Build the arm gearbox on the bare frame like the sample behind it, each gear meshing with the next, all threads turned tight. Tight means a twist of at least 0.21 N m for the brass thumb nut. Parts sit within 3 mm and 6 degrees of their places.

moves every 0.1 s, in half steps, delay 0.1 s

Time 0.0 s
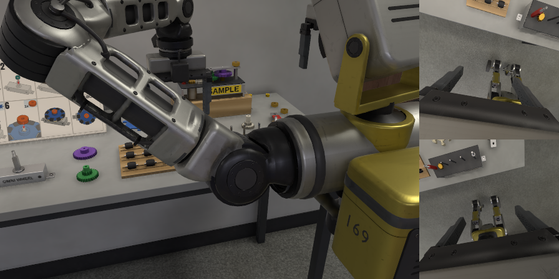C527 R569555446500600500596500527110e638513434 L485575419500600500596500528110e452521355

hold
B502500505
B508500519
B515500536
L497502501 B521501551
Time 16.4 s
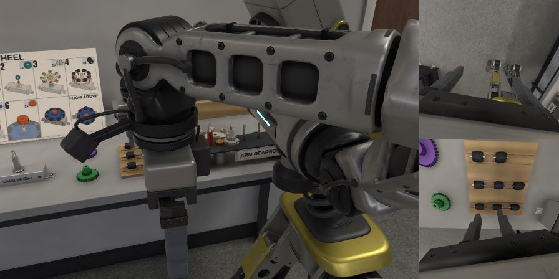C527 R461615469500600500588500547035e505555525 L494575333500600500483500599110e554521293

B459501467
B469501475
B480501484
R497502497 L499500497
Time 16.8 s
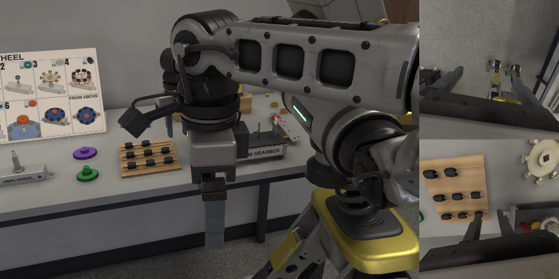C527 R481615479499600500592500539035e529555531 L503575340500600500491500600110e559521296

hold
L496502499
hold
R502498501
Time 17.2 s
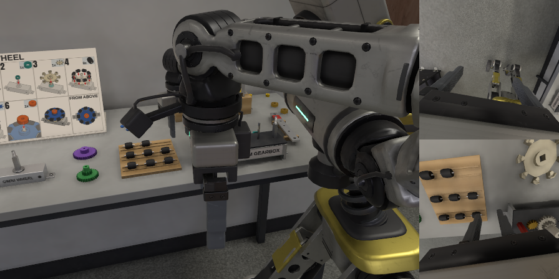C527 R480616478500600500592500539035e529555531 L502575340500600500491500600110e559521296

hold
hold
hold
R504472508
R510444519500502500500
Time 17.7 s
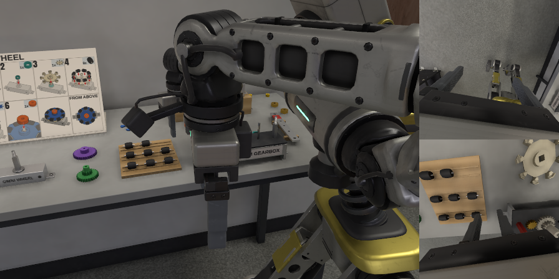C527 R481613479500600500592500539035e530555531 L502575340500600500491500600110e559521296

R522436544500504500500
R536442570500504500500
R545456588500506500500
R545470588501506498500
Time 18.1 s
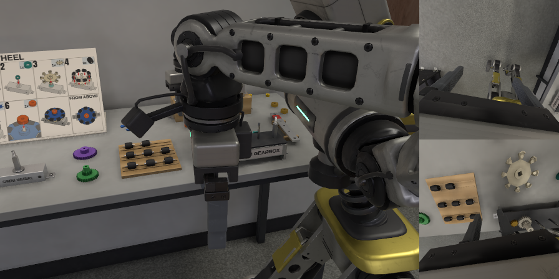C527 R488601493499600500593501536035e543563537 L502575340500600500491500600110e559521296

R533482567501504498500
R523490542
R516492531503502499500
R513492528503504499500
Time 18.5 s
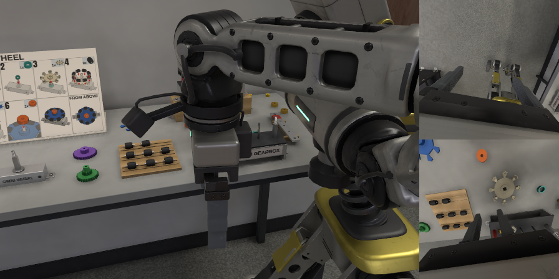C527 R493598504500600500594500534035e551570538 L502575340500600500491500600110e559521296

R513492528
R515492529500502500500e520508503
R516492533e528496504
R520490539500502500500e535490502
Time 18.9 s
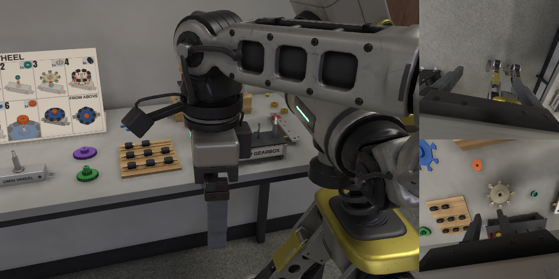C527 R497596511500600500595500532035e556572538 L502575340500600500491500600110e559521296

R520486544500504500500e538488501 Le500496500
R522486544500504500500e538488501
R527486550500504500500e541486498 Le502500501
R536480570500504500500e555480494 Le502500501
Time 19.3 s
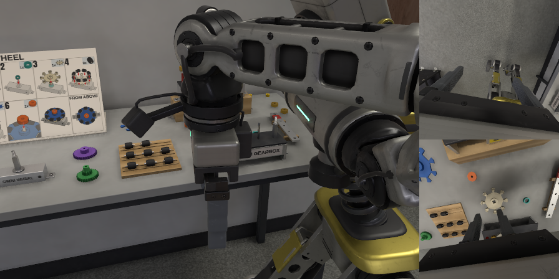C527 R502593521500600500596500529035e565569538 L502575340500600500491500600110e559521296

R545476588500506500500e560474492 Le499500502
R548472596500508500500e555470488
R548472596503506499500e545472488
R549474594503506499500e538472488
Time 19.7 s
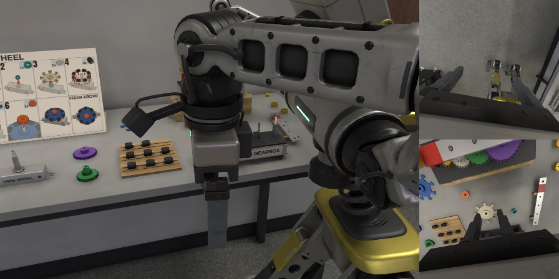C527 R512587541500600500597500525035e577564536 L502575340500600500491500600110e559521296

R547476594500508500500e537462486
R546476595500508500500e530446483
R548478596500506500500e521440482
R548482596502506501500e510444484
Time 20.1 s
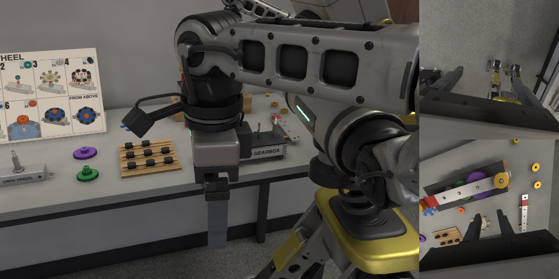C527 R523582562500600499598500520035e583553532 L502575340500600500491500600110e559521296

R548492598502508501500e499444485
R548508596503508499500e486456493
R546530591503506499500e480484503
R539558580502506501500e483516511
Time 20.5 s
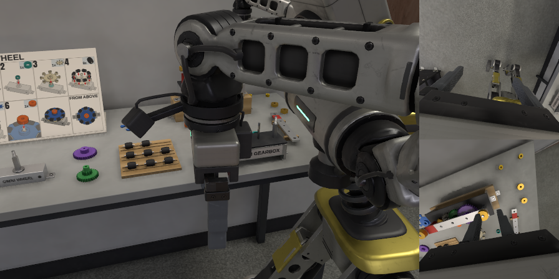C527 R533583582500600500599500515035e581545531 L502575340500600500491500600110e559521296

R531582567
R526594556500504500500
R524596551501504498500
R523596549501504498500
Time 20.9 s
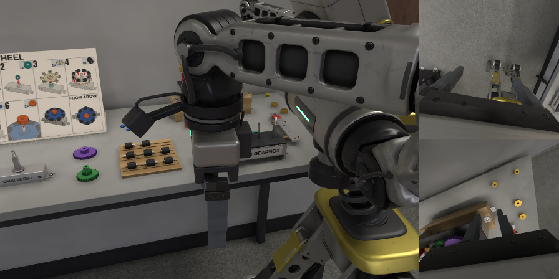C527 R540601595500600499599500512035e577552534 L502575340500600500491500600110e559521296

R520594544502504501500e477546515
R517588536e476546515
R513578528
R508566520501502498500
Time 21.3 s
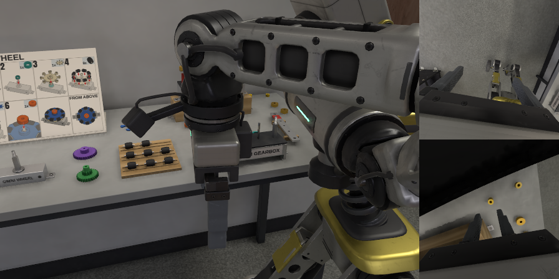C527 R544620604499600500600501510035e571561537 L502575340500600500491500600110e559521296

R504550512
R502526505
hold
hold
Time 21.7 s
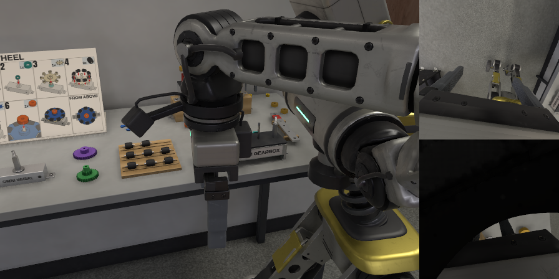C527 R545627605500600500600500509035e568564537 L502575340500600500491500600110e559521296

R500500500
R500506500
R500524500
R499536497
R498536499
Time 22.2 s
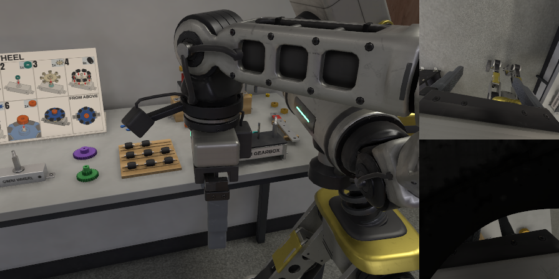C527 R545630605500600500600500509035e568565538 L502575340500600500491500600110e559521296

R500528500
R500514500
hold
hold
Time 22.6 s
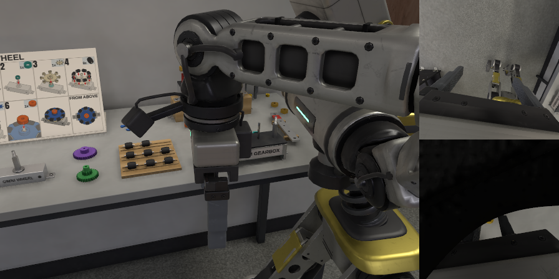C527 R545635605500600500600500509035e567567538 L502575340500600500491500600110e559521296

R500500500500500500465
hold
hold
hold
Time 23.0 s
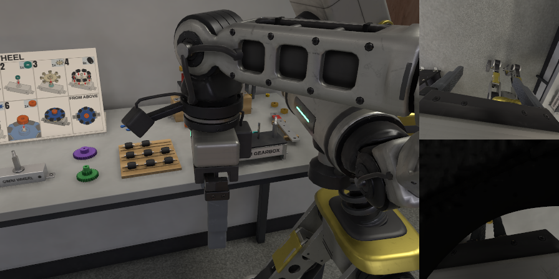C527 R545635605500600500600500509016e567567538 L502575340500600500491500600110e559521296

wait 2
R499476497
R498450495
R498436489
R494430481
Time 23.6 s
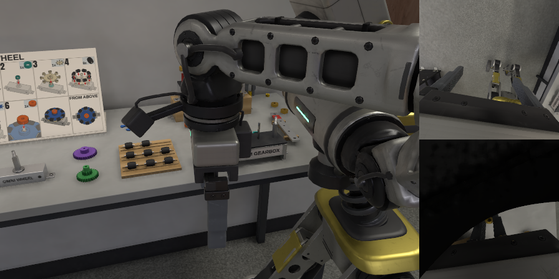C527 R544628604500600500600500509016e570563537 L502575340500600500491500600110e559521296

R489422471e537470492
R485418460
R482414455
R480412450
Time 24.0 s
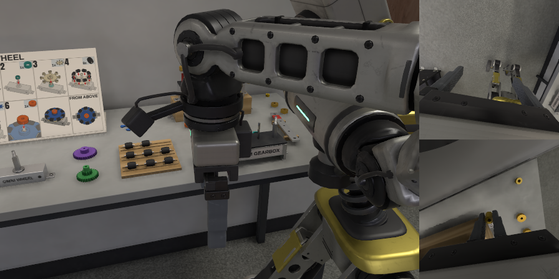C527 R542611597500600501600500509016e579555534 L502575340500600500491500600110e559521296

R479412448
R481412446
R478414443
R476422438
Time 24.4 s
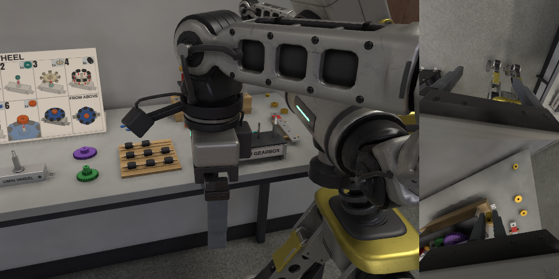C527 R537591586500600501600500509016e583547531 L502575340500600500491500600110e559521296

R471442426e516462480
R465462413e521466478
R462484405497502501500
R461502403
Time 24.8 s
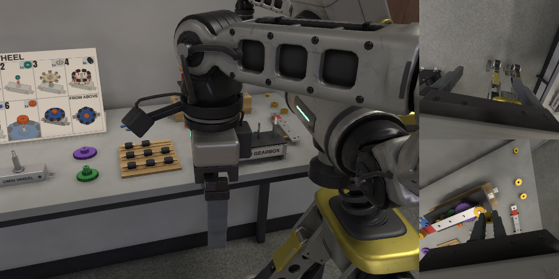C527 R531579568500600501600499509016e587540526 L502575340500600500491500600110e559521296

R461514403
R461516403
R459516400
R459516400
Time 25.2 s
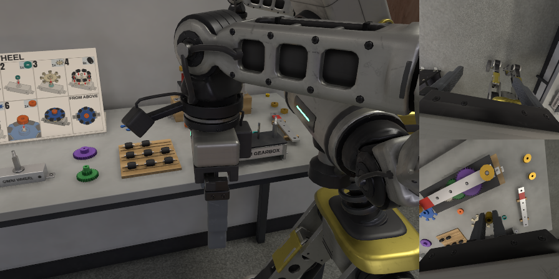C527 R522582547500600501600500508016e589539525 L502575340500600500491500600110e559521296

R461516403
R459516402
R459516400
R459514400497502501500
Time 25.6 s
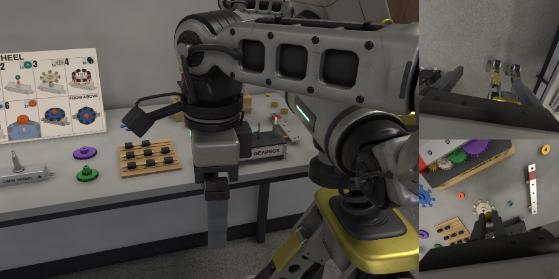C527 R514585526500600501600500508016e584538527 L502575340500600500491500600110e559521296

R461514401
R459516400
R459516400
R459516402e411506517
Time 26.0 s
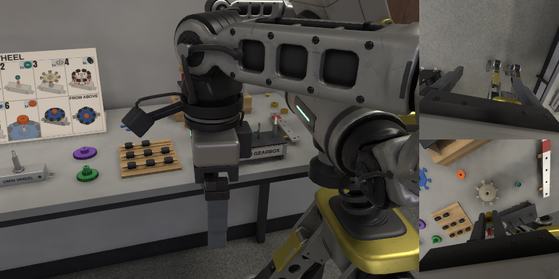C527 R505588504500600501600500507016e569539531 L502575340500600500491500600110e559521296

R462514410e413494505
R466512418497502501500e429464485
R464512417e434438465
R461512407
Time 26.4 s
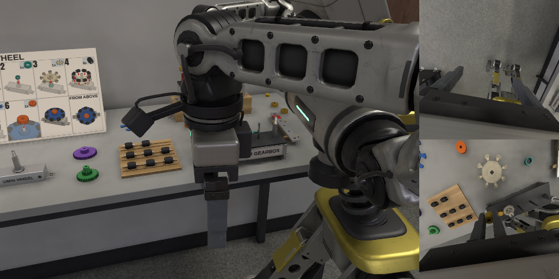C527 R498591486501600501600499507016e552531528 L502575340500600500491500600110e559521296

R459514402
R459518402
R464522412e422462438
R471526432e431494462
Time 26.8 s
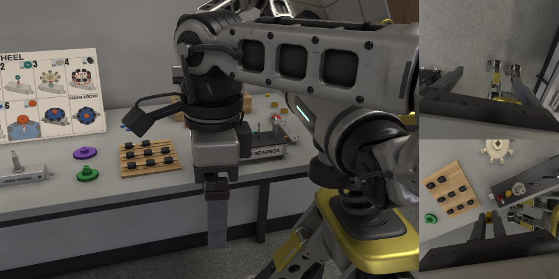C527 R490594465501600502600499507016e534518513 L502575340500600500491500600110e559521296

R480520456e452512485
R490510481e480510497
hold
R498498499
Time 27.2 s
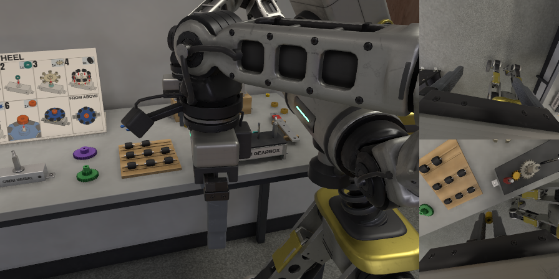C527 R487598457500600500600500507016e528519511 L502575340500600500491500600110e559521296

hold
B504500495
B515500482
B525499469
